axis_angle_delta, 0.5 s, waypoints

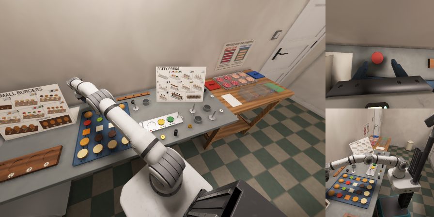R 888 78 76, 37 -10 -93, -27 -96 0, 68. Base. Head -43 47. Camera -18 95 690, 50 -47 -73, -68 -73 0

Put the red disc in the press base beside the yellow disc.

position: 1.9 1.0 -1.8; rotation: 0.10 -0.98 0.18 0.5
base: 0.0 0.0 0.0
